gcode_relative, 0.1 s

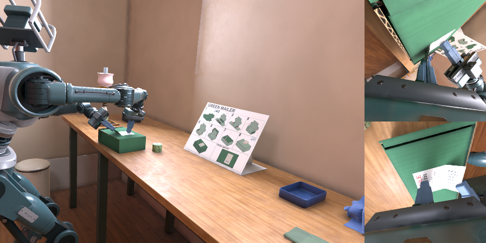R 535 -17 870, -15 24 -96, -99 -5 15, 0. L 447 3 884, 44 -79 -43, 69 0 72, 0. Base. Camera -195 -1307 1226, 64 74 -19, 77 -64 8

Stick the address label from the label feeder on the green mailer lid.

T1 G91 G1 X2.0 Y0.7 Z0.1 A0.0 B0.0 C0.0 S0.2
T2 G91 G1 X0.0 Y0.0 Z0.0 A0.0 B0.0 C0.0 S0.0
